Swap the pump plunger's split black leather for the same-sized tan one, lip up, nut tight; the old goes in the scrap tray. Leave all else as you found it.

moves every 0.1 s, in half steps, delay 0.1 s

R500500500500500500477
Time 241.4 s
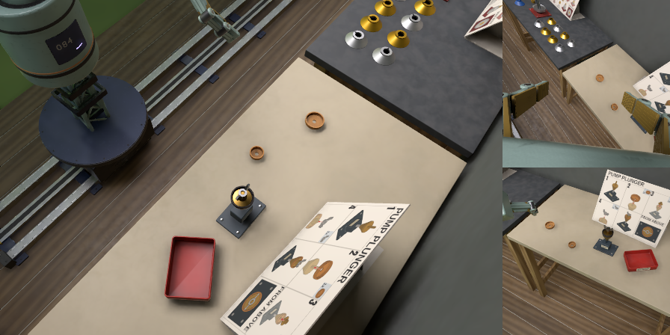C563 R498685449566575495507487401176e387521484

R500502488500498502500
R499508470501496504460
R497512450501496506460
R497514438499494506460
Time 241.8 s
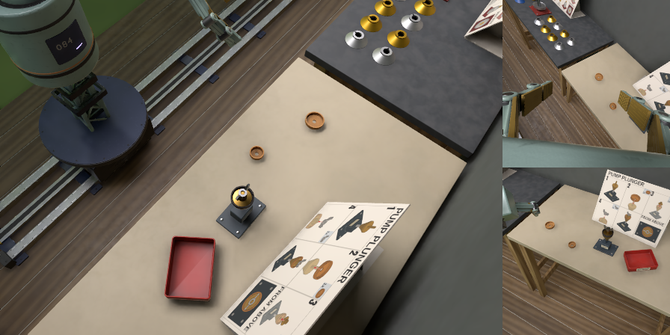C563 R497686443564577497510487401148e389522480

R495516428497494509460
R494518418496494513500
R496520409494496513466
R495520403492496514500
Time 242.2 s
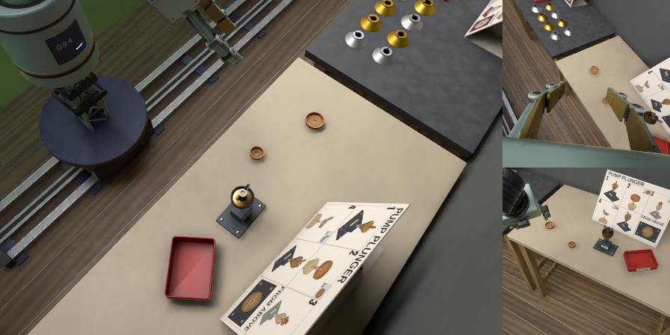C563 R496690426558582499517487402099e392526469

R495520401490496514463
R495520401488498514500
R497520401486500515465
R497522401484500513500
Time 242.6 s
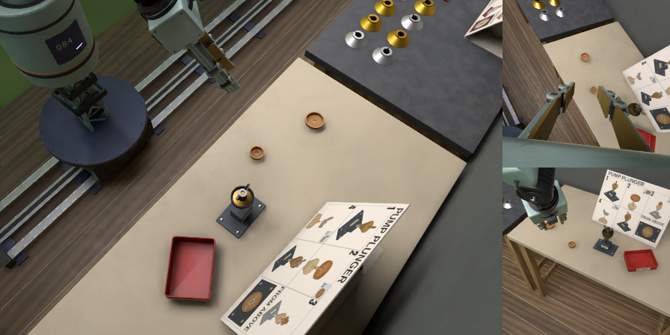C563 R494695404549587496522484404052e397531458

R497520401482500513464
R495520403480502512500
R497522403480502512471
R495522403479502510500
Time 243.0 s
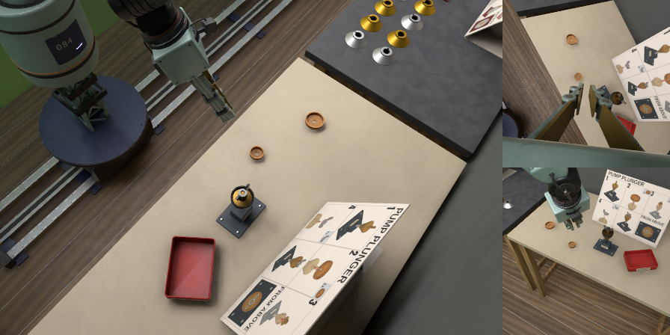C563 R493699385542590488524476406013e400535452

R497520405479502510500
R496520409479502508500
R497518415479502506500
R497518425479502506500
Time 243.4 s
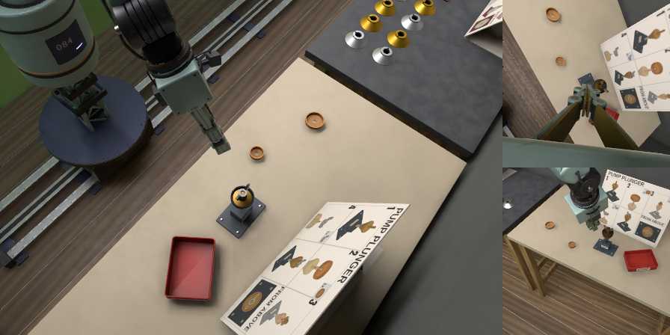C563 R492703364536591477527467409000e405541443

R499514435481502505500
R498514441484502503500
R497508458488502502500
R497502482
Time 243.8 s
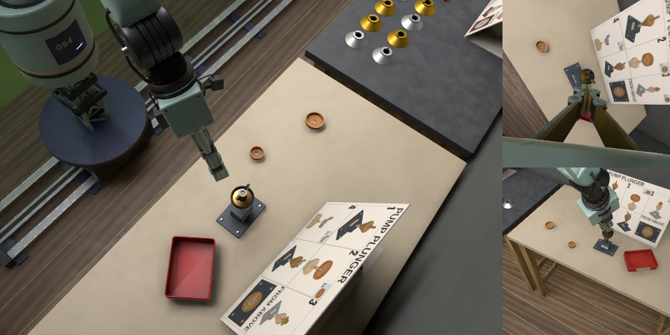C563 R491706350533589468527459413000e408545437

R500500498
hold
hold
R509506503508498509500
